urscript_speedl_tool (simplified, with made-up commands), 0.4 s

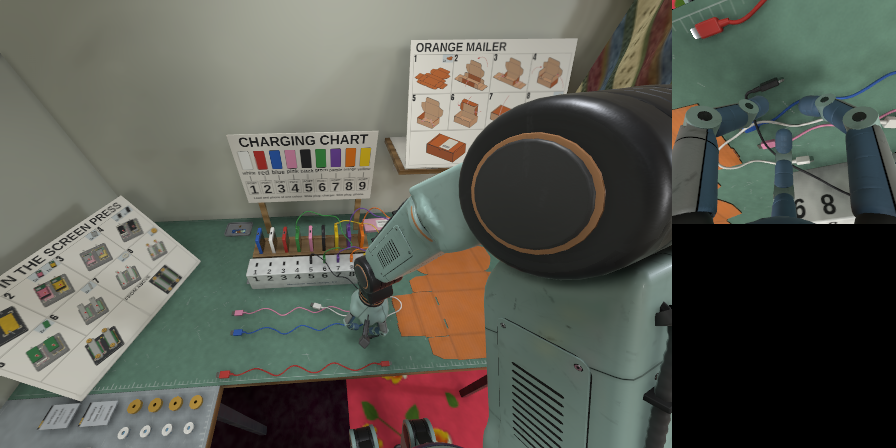R 78 647 266, -1 100 -1, -73 -1 69, 33, tips 0 -25 146, 21 12 146, -22 12 147. Base. Camera 695, 0 71 71, 100 0 0

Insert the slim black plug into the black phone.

speedl(in_tool([-0.032, -0.013, -0.003, 0.00, 0.07, -1.08]), a=5)
rq_move(195)
set_thumb([0.000, 0.000, 0.000])
set_index([0.000, 0.000, 0.000])
set_middle([0.000, 0.000, 0.000])
set_base([0.000, 0.000, 0.000])
